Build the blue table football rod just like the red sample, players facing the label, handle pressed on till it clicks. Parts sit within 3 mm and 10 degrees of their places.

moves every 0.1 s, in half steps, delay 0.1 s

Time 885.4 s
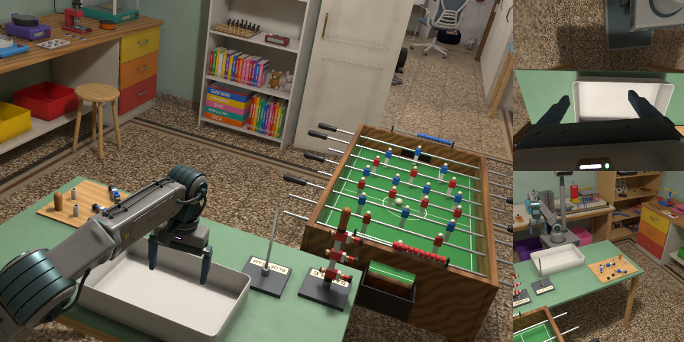C528 R486694477500600499403500524110e437647406

hold
R500498500
R500490500e500490500
R500480500e500480500
R500472500e500470500
R500464500e500464500
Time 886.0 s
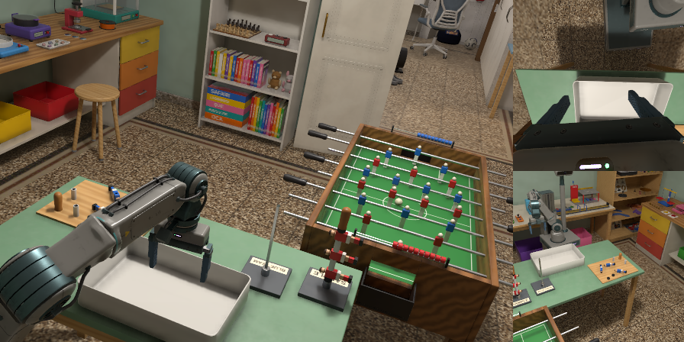C528 R486691477500600499403500524110e437644406

R500456500e500458500
R500448500e499454503
R500446500e499454503
R500452500e500456500
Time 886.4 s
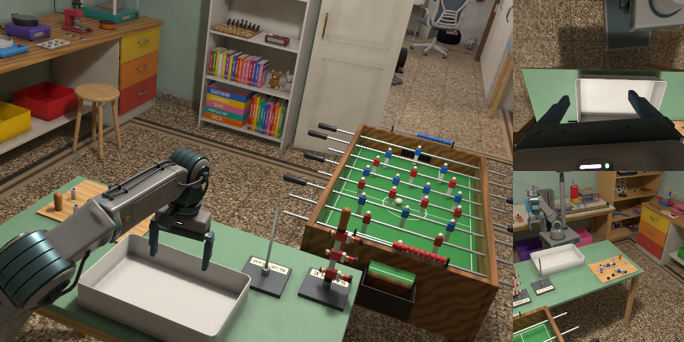C528 R486681477500600499403500524110e436635406

R500458500e500456500
R500458500e500456500
R498456501e500456500
R500454500e500456500
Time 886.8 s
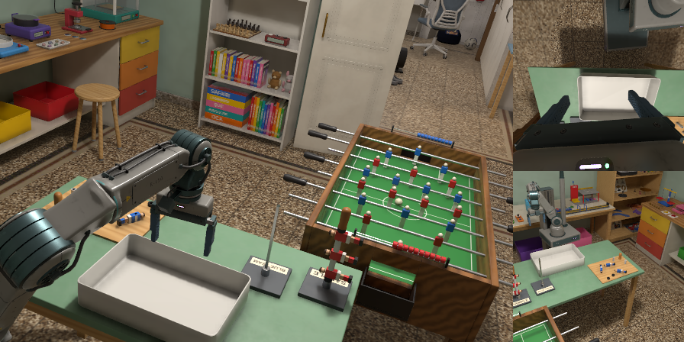C528 R486672477500600499403500524110e436626406

R500458500e500456500
R500456500e500456500
R500458500e500456500
R500456500e500456500
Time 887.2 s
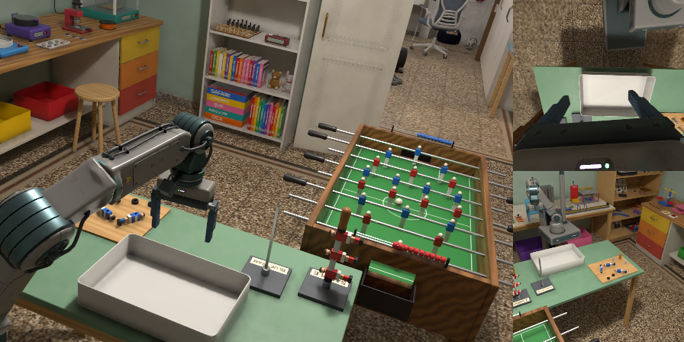C528 R486663477500600499403500524110e436616406

R500458500e500456500
R500456500e500456500
R500454500e500456500
R500454500e500456500
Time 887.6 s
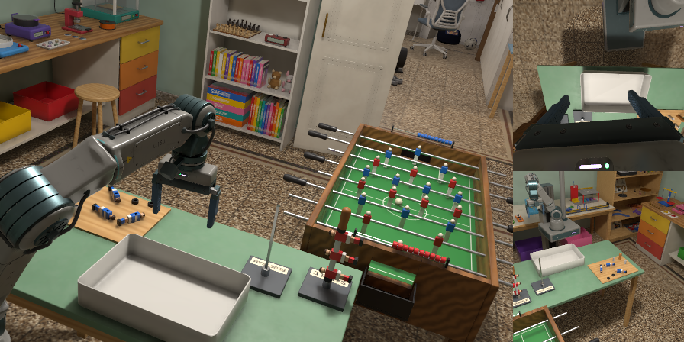C528 R486654477500600499403500524110e436607406

R500454500e500456500
R500456500e500456500
R500458500e500456500
R500458500e500456500
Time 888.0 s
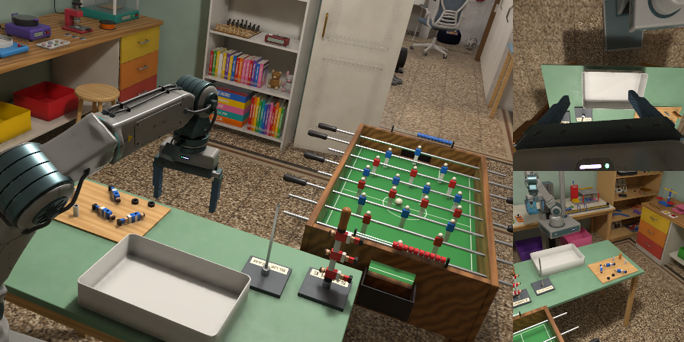C528 R486644477500600499403500524110e436598406

R500456500e500456500
R500456500e500456500
R498458501e500456500
R500460500e501458497
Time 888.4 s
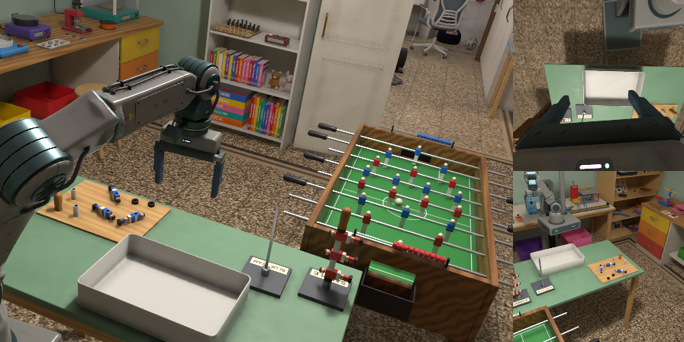C528 R486635477500600499403500524110e436589406

R500464500e501458497
R500472500e501464497
R500482500e501476497
hold
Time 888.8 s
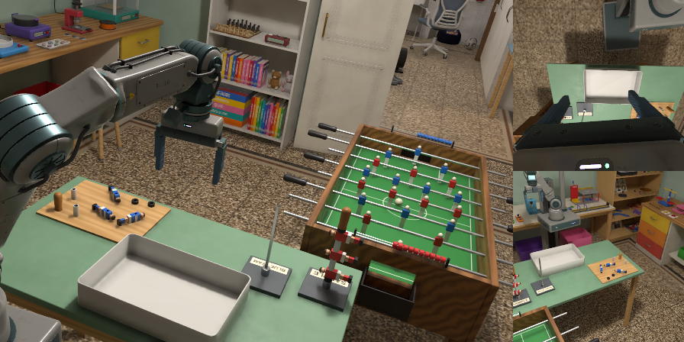C528 R486629477500600499403500524110e437582406

R500498500
hold
hold
hold
B501500500
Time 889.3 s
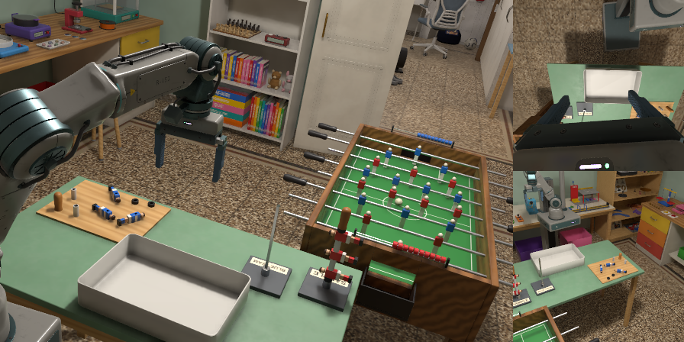C528 R486628477500600499403500524110e437582406

B508500500
B521500500
B537500500
B550500501
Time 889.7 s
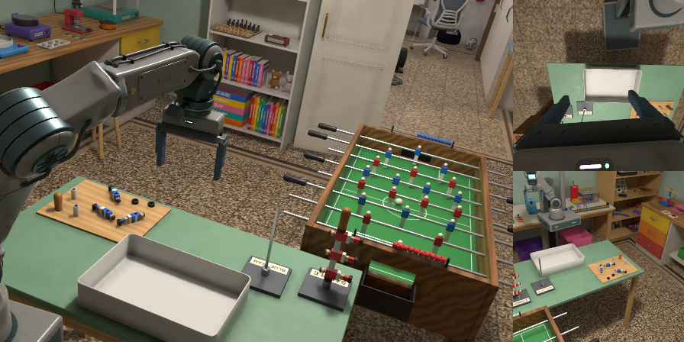C528 R487628482500600500403500524110e439582413

B558500501
B561500501
B559500501
B553500501
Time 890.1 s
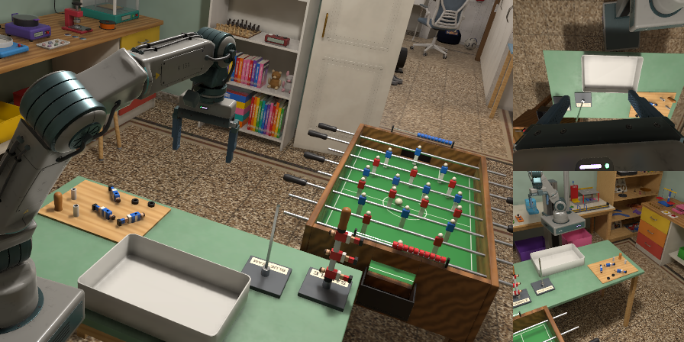C528 R493628506500600499403500524110e444582437

B542500501
B529500500
B513500500
hold
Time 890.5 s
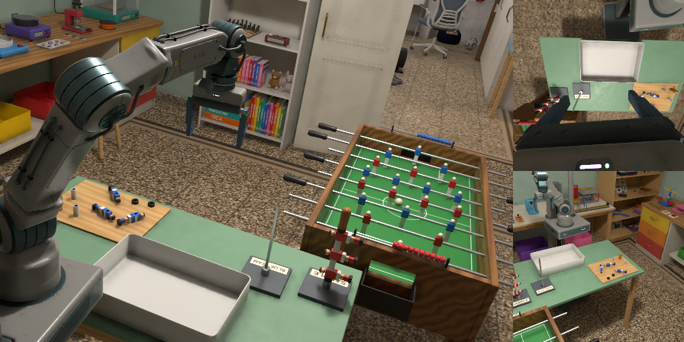C528 R496628522500600499403500524110e448582450

hold
hold
hold
hold
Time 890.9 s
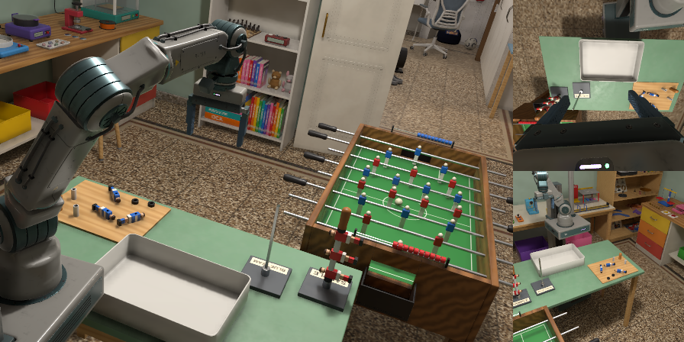C528 R496628521500600499403500524110e447582449

hold
hold
R499498503499498498500
R497492508500496496500
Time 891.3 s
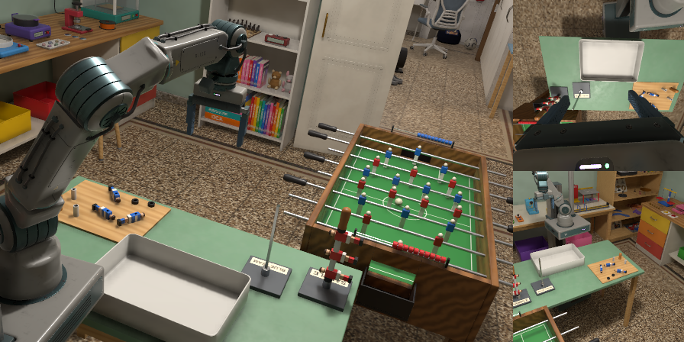C528 R496628521500600499403500524110e447582449

R494486513502492493500e484490508
R492480518501488491500e473484515
R488474524499484487500e467480519
R484468532500480483500e462478523
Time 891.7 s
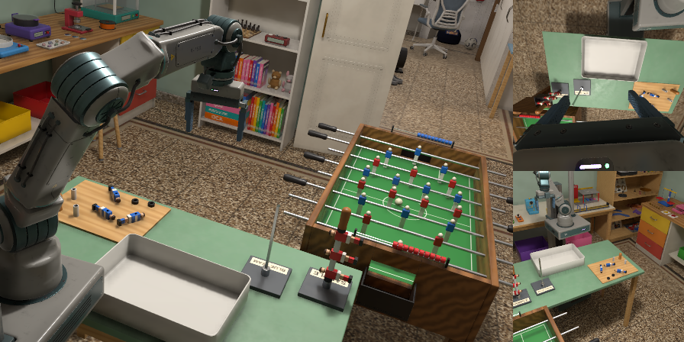C528 R495625524505600500402505517110e443579452

R482466537499476481500e455476528
R478464543497472480500e449474535
R474462551496468478500e443474541
R470462561494466474500e438474545
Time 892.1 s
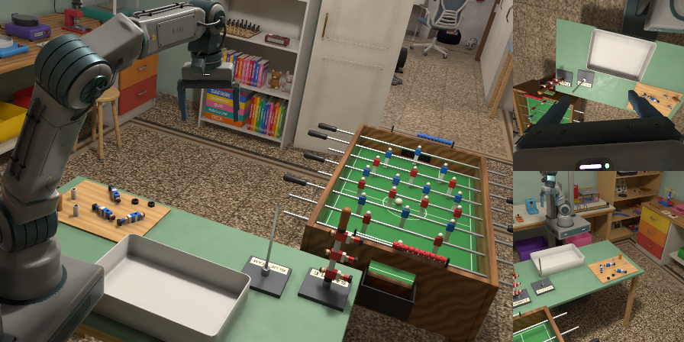C528 R491618532519598501402519499110e433573459

R466466567492462473500e432476552
R462470575487458473500e429480560
R456476581484456470500e425484566
R453484589480454469500e422490571
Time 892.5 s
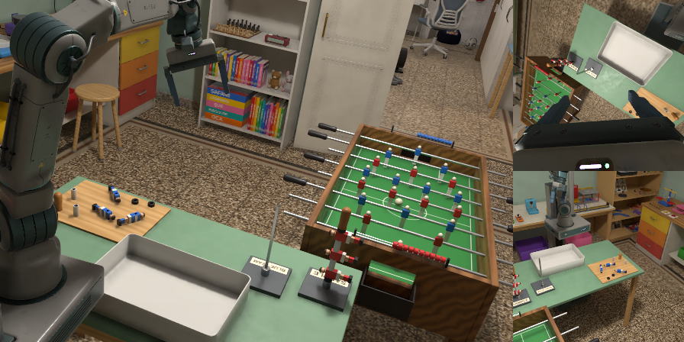C528 R484611546537593501411536470110e418569471

R451496594476452471500
R449506601472448472500
R448518606470448471500e425512584
R447532608468448472500e432520586
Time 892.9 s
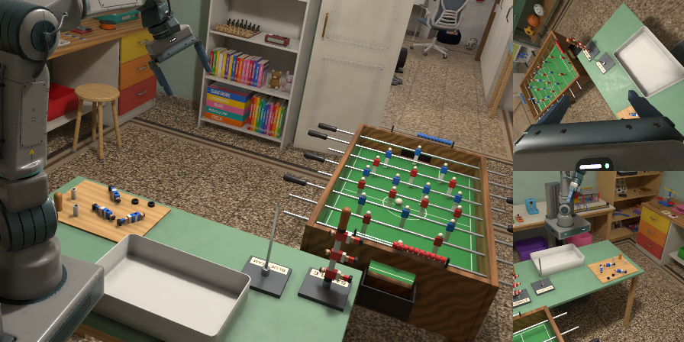C528 R474611566555584502437543435110e401570489

R448546610467452474500e434528590
R446556615470456477500e433536594
R443566620477462479500e438544595
R443576620483468483500e442552595
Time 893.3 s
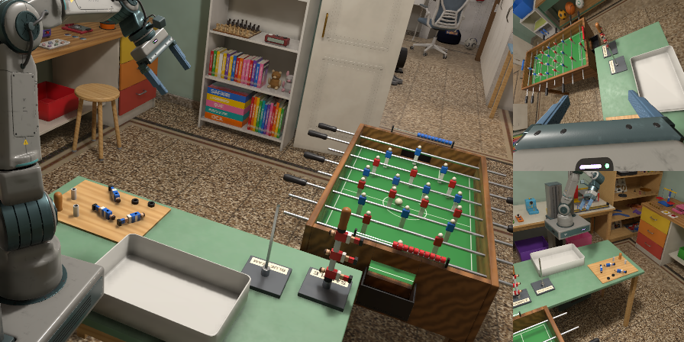C528 R463621590568573504470533410110e387577508

R446590617486472486500e448560593
R447604613487474488500
R448616604488474490500
R451624594488476492500e466574578
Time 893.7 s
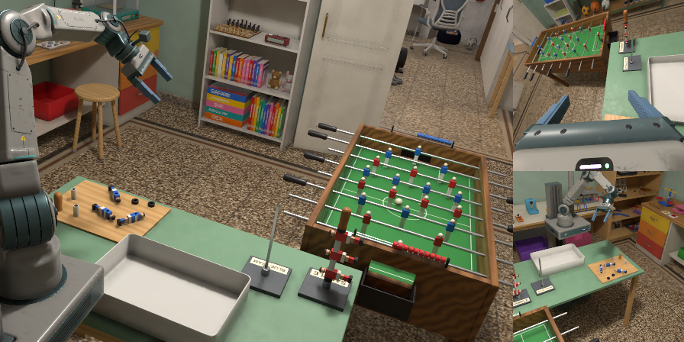C528 R452641614574567510492523403110e378591528

R453630584490478495500e466578573
R455636573489478498500e472580566
R457636561489480498500e477578558
R461636549489482500500e481576550
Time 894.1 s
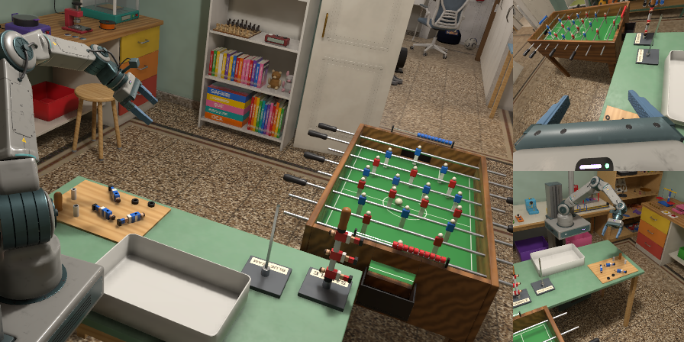C528 R442669630574566515508514401110e372608542

R465632542492482501500e485572544
R471626530492484501500e489568538
R476616522491486504500e491564533
R480606514491488504500
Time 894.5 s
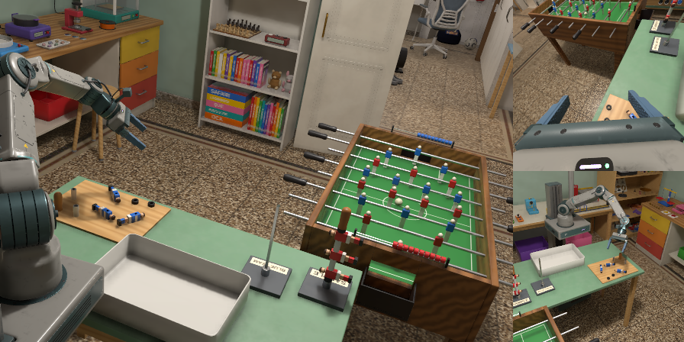C528 R436696638572567519519506402110e370622551

R482594509493490503500
R485580506494492502500
R488566502495494504500
R492552501497496503500
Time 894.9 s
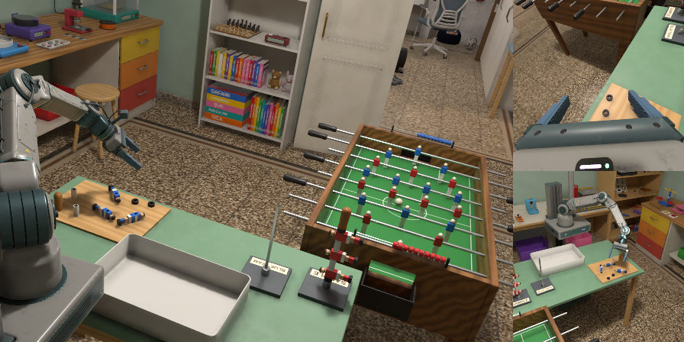C528 R432714640569569519526501403110e369632555

R496536500
R497518499498498501500
hold
hold
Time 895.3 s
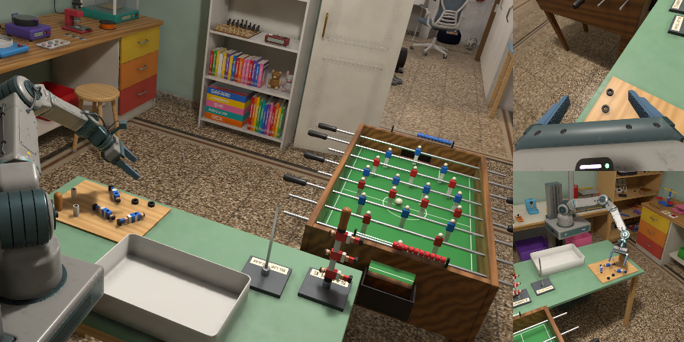C528 R431721640568571519528500404110e370634556

hold
R500502500500500500490
R502514499
R503530497500500500478
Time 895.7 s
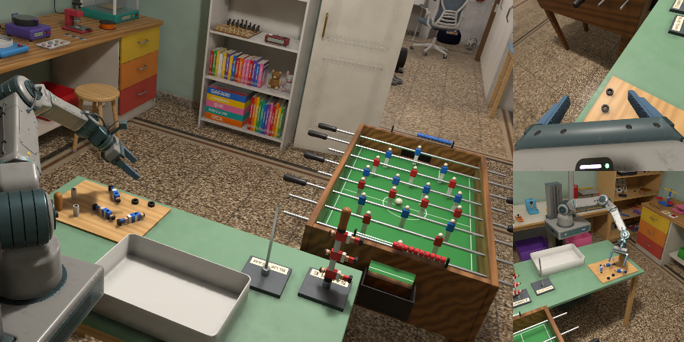C528 R431721640568571519528500404100e370635556

R506552493
R507568491500500500477e494546511
R508580488e488556509
R506580489500500500489e493556509
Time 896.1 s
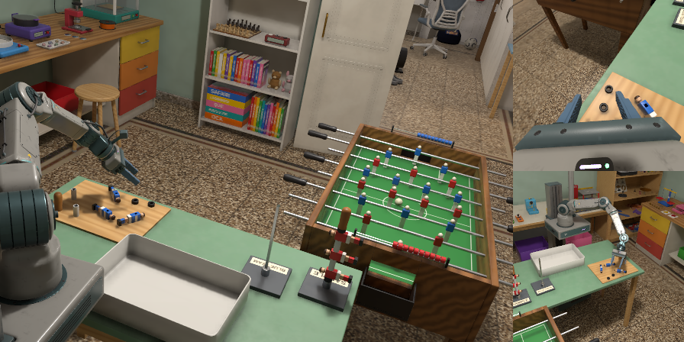C528 R433733639568571519528500404055e368644558

R505574492
R506566493
R503550497
R500532500
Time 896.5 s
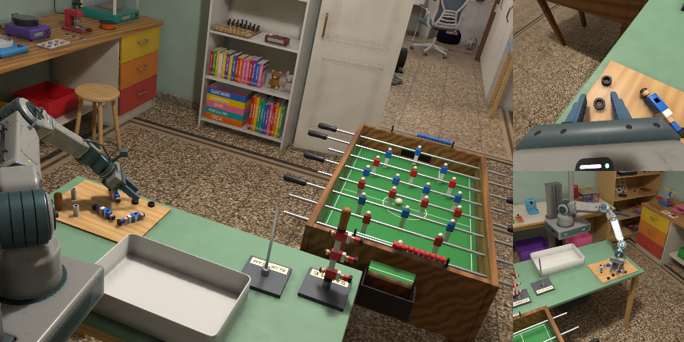C528 R434748637568571519527500404044e369654560

R500514500
R500506500
hold
R500500500500500500460
